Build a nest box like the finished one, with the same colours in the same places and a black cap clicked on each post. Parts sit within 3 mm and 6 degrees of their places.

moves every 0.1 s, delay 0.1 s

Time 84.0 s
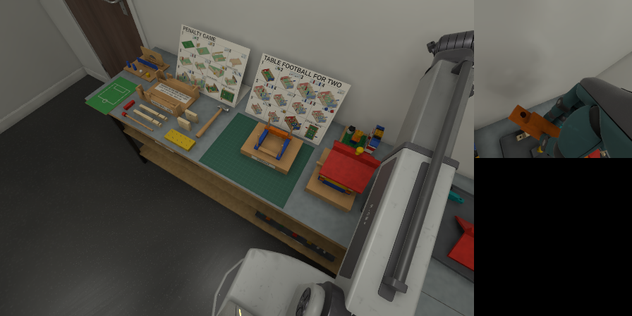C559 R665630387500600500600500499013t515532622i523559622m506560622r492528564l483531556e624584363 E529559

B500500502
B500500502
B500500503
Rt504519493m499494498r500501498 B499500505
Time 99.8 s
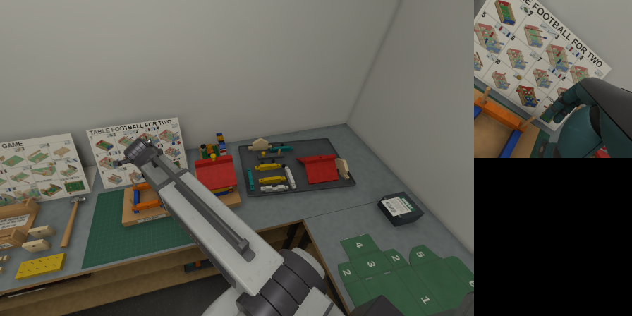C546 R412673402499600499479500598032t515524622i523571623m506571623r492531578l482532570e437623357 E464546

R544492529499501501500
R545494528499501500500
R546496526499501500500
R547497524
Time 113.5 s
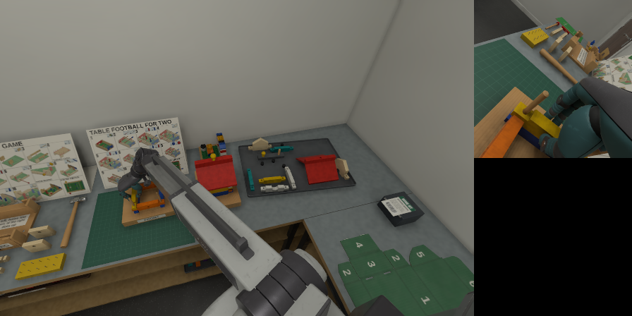C546 R384705387498600500405498470018t515531622i524563623m507563623r492528564l483531556e426650380 E464546

Rm500504500r500500501l500500502
R500500500r500501506l500499505
Rl500500509
Rr499502510
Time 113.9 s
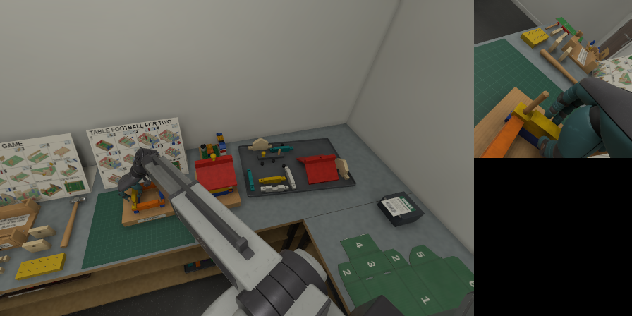C546 R383705386498600500405498470025t515527622i524567623m507568623r492529567l482530559e426650380 E464546

R501500501i500501500l500502508
Rr500502506
Rr500501503l500502505
R500499501t500498500i500502500m500503499r500501502
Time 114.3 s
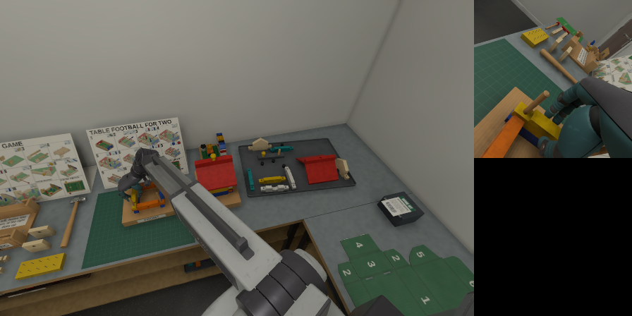C546 R384705387498600500405498470026t515527622i524568623m507568623r491531577l482532568e426650380 E464546

R500494501t500497500i500503500
R500486500m500503500
R501473500
R501461501
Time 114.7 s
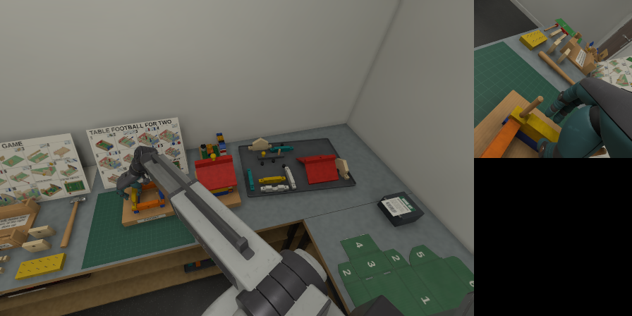C546 R383701386498600500405498470031t515525622i524571623m507571623r491532578l482532570e426648380 E464546

R504454503
R509452506500502500500
R517453511500507500500
R525456514499510500500
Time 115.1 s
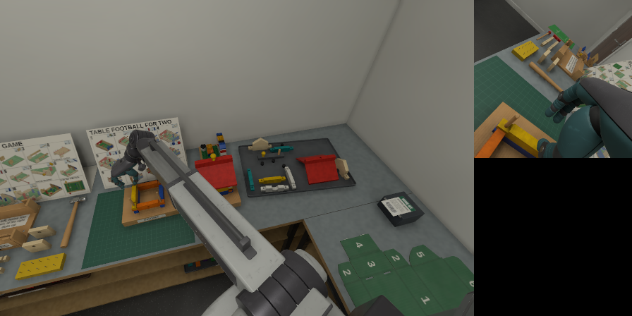C546 R386680388498600500404498473032t515524622i524571623m507571623r491532578l482532570e428631380 E464546

R533460517499512500500
R538464518500513499500
R541468518501514499500
R543472518501514499500
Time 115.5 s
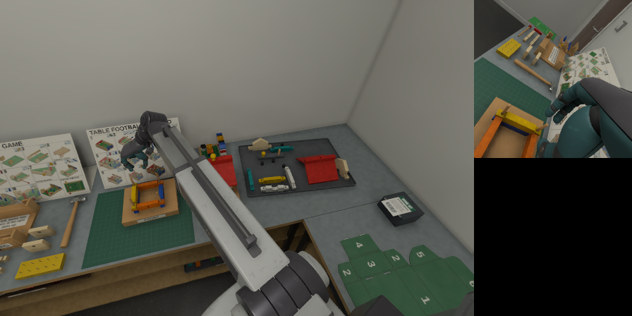C546 R401663395499600500400499491032t515524622i524571623m507571623r491532578l482532570e441616381 E464546

R547478518501514499500
R549482518500515499500
R550487518500515498500
R551490517501515498500
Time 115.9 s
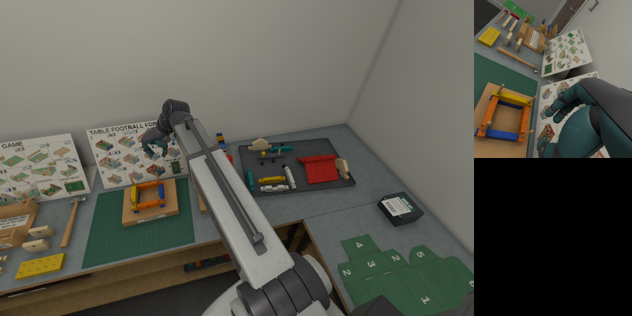C546 R422653403499600501401499514032t515524622i524571623m507571623r491532578l482532570e459607380 E464546

R552495516501515498500
R553499515501515499500
R553503515501516499500
R553506514501516499500
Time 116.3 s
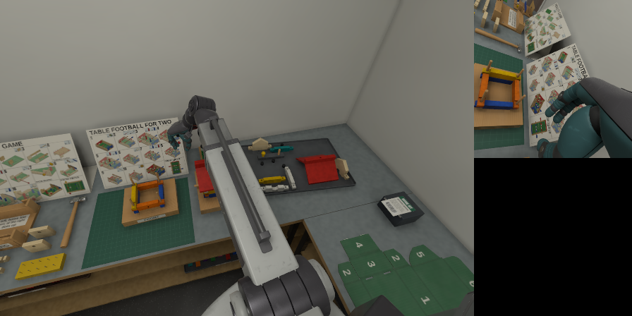C546 R445651410501600502407500537032t515524622i524571623m507571623r491532578l482532570e478604379 E464546

R553509513501515499500
R553513512501515499500
R552516511501515499500
R551518511500515499500
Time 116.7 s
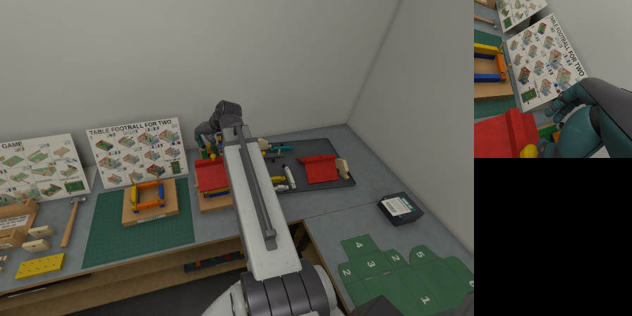C546 R468656415502600503418500557032t515524622i524571623m507571623r491532578l482532570e495608377 E464546

R550520511500515500500
R550523510500515500500
R549526509500515500500
R548527508500515500500
